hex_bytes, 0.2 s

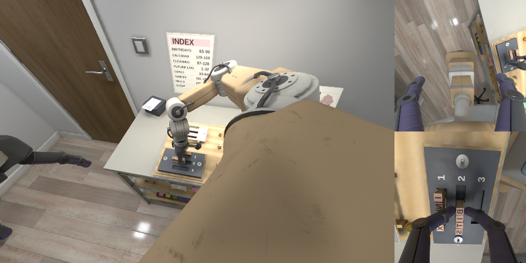R -70 635 353, -2 100 -1, -17 -1 -99, 14, tips 0 -16 145, 0 15 146. L -288 290 88, 0 100 0, 50 0 87, 126, tips 0 75 146, 0 -74 147. Base. Head -60 50. Camera 699, 0 77 64, 100 0 0

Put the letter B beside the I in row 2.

800800800800800800DEE800800800800812801800800800800800800000800800800800800800800800800800800
